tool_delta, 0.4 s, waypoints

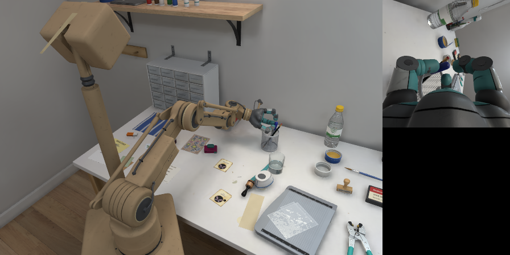R 342 785 1141, 93 24 -29, -9 -60 -80, 28, tips 0 -25 109, 21 12 109, -21 12 109. Camera 917, -4 56 82, 100 8 0

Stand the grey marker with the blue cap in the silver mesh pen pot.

R528522449505494500521t500489502i510506502m490506502
